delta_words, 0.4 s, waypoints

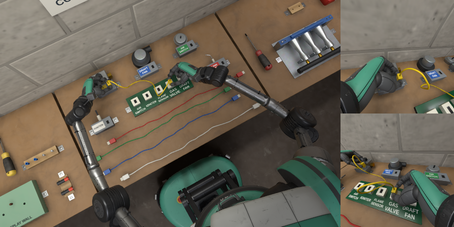R 6 1014 359, -61 73 -31, -46 -1 89, 5, tips 17 33 124, 17 60 125, 7 45 62, -10 43 56, -22 42 51. L -261 1014 344, 61 71 34, 48 1 -88, 4, tips 15 -34 124, 16 -61 125, 7 -45 63, -10 -43 56, -22 -42 51. Base. Camera 1070, 0 98 21, 100 0 0

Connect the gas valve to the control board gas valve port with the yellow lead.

R down 6 near 1 tipright 1 close 5t498513496i502484495r500500500l501499500 L down 7 away 1 tipaway 1 cw 1 close 4t505464481i507535481m500500500r500500500l501501501 B500500500
